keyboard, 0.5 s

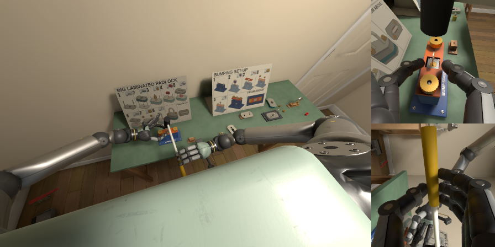R -23 576 156, -93 4 -37, 0 -100 -10, 12, tips 0 -15 144, 23 14 146, 0 14 146, -23 14 146. L -128 641 339, 87 37 33, 33 4 -94, 25, tips 0 22 145, 23 -101 130, 0 -21 147, -23 -101 131. Base. Head -16 58. Camera 1600, 0 85 52, 100 0 0

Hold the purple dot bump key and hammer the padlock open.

R> a19 r79 s14 i13 e1 j2 x12 L> d1
